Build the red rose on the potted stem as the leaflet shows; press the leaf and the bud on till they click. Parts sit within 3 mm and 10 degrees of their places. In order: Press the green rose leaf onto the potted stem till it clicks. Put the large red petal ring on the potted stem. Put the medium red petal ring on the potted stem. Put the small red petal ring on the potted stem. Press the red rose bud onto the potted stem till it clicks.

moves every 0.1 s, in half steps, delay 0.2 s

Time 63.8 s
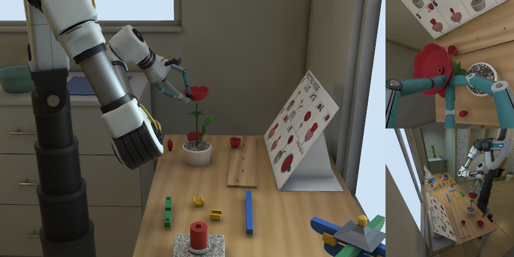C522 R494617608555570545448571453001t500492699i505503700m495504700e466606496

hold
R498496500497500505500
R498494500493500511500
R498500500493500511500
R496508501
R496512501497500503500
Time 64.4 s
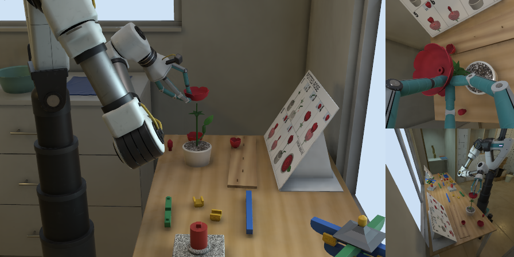C522 R494617608552574544445568451001t500492699i505503700m495504700e467606498

R496510501
R498506501
R500506502
R500506502
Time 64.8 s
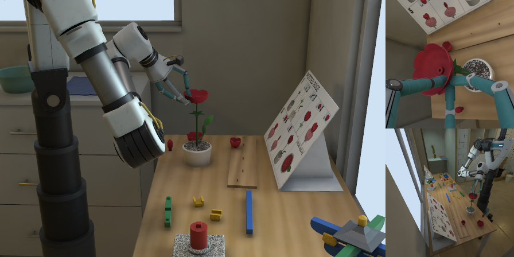C522 R494619608551575543444566451001t500492699i505503700m495504700e467606498

R501508502
R501510504i495497498
R499512504
R498516501
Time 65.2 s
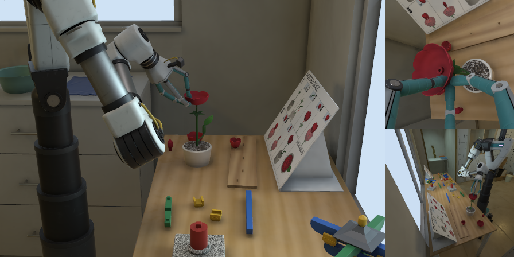C522 R494620608551575543444566451001t500492699i505503700m495504700e467606497

R498520501
R498522501
R498522501
R498518501
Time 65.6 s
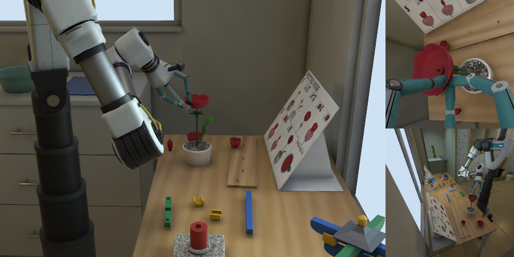C522 R494624608551575543444566451001t500492699i505504700m495504700e466606496

R498512501
hold
hold
hold
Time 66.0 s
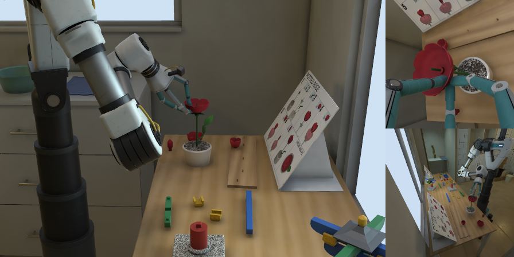C522 R494627608551575543444566451001t500492699i505504700m495504700e465606495

Rt500503499i497498498m503498498
Rt500501500i499499500m501499500
Rt500499500i501500500m499500500
Rt500499500i501501500m499501500
Rt500498500i502501500m498501500
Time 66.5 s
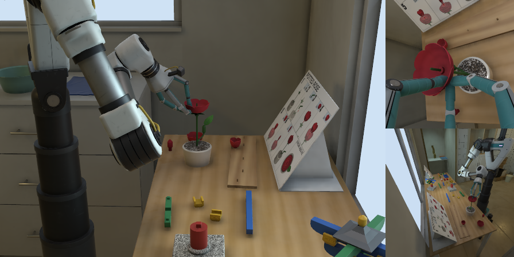C522 R494627608551575543444566451002t500492699i506504700m494504700e465606495

Rt500497500i502501500m498501500
Rt500494500i506503500m494503500
Rt500494500i507504500m493504500
Ri506503500m494503500
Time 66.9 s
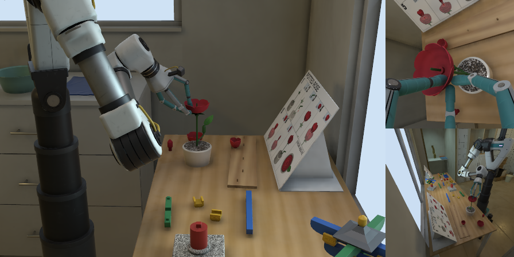C522 R494627608551575543444566451009t500488699i508506700m491506700e465606495

hold
Ri501500500
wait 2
R493486496
R485474492
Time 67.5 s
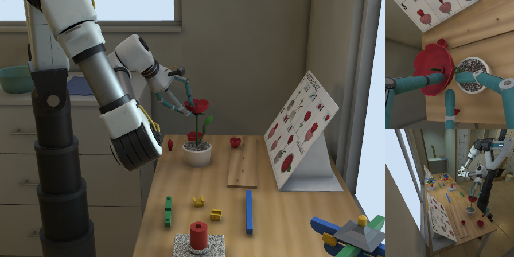C522 R494627608551575543444566451020t500484699i514509700m485509700e465606495

R477464494500502502500
R470464505500506508500
R460472527500512516500e479524569
R455488548500520523500e466530601
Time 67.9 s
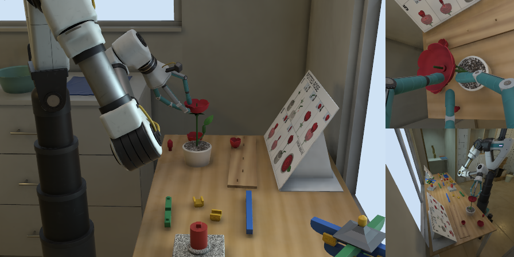C522 R491622607550576542442565451020t500484699i514509700m485509700e465607497

R457508572498528532500e455530629
R467526591496536540500t500497500i502501499m498501499e449522644
R484542603492544548500t500492500i507504499m493503499e446510656
R499554609491552551500t500487500i512506500m489506500
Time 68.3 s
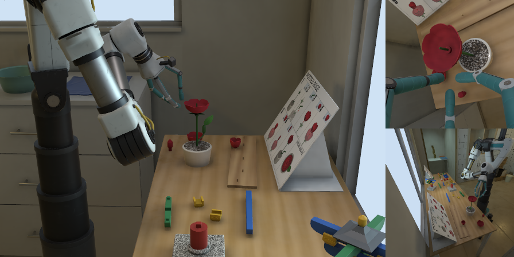C522 R484623617542584535425553461021t500483699i514509700m485509700e458612518

R516562609487558550500t500484500i515508500m486508500
R530570609485558550500t500483500i516509500m485509500
R549578607482558545500t500486500i512507500m487507500
R560588604481554541500e548428621
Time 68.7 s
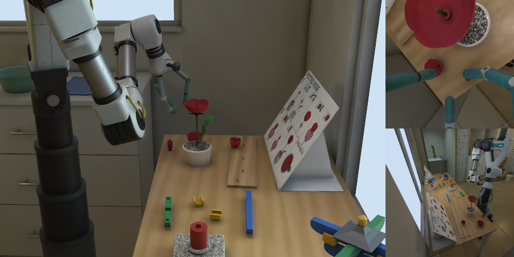C522 R485634635522596518404525487057t500465699i530517699m470517699e451609546

R568592591484546531500e586418592
R570592573486538523500m499501500e599414566
R559580546492528515500e579430545
R541564525496518509500e553450526
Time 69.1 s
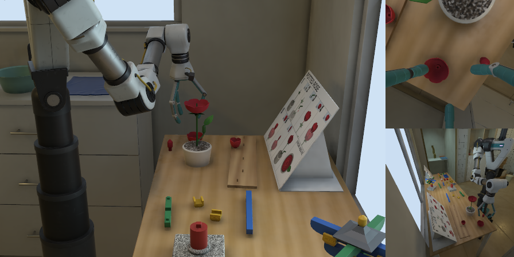C522 R495651651504600502401504515074t500456699i537521699m462521699e462596565

R522538510e531476508
R510518502502504500500e515490500
hold
hold
